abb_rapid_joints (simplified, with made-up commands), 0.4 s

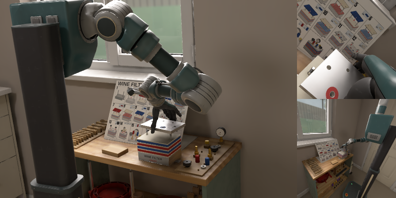R joints 14 47 -52 116 4 -68 68, 440 -155 148, 1 0 -100, 99 -11 1, 96, tips 30 -14 121, 25 132 109, 4 104 127, -13 103 122, -35 118 92. Torso joints 877. Base. Camera -971 -699 701, 89 38 -27, 37 -93 -7
MoveAbsJ [13.9,47.0,-51.6,115.8,4.5,-68.2,67.9], v10, fine, tool0;
g_MoveTo 96.0;
Set_thumb [29.8,-14.4,121.4];
Set_index [24.6,132.3,108.8];
Set_middle [4.2,104.1,126.8];
Set_ring [-12.5,102.9,122.4];
Set_little [-34.8,118.0,91.6];
Set_torso [876.9];
Set_base [0.0,0.0,0.0];

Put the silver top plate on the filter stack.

MoveAbsJ [14.5,45.5,-52.6,115.6,3.0,-69.0,66.8], v30, fine, tool0;
Set_thumb [26.1,0.8,125.8];
Set_index [24.8,132.9,108.2];
Set_middle [4.7,93.2,127.6];
Set_ring [-10.9,91.9,124.0];
Set_little [-35.1,118.6,91.0];
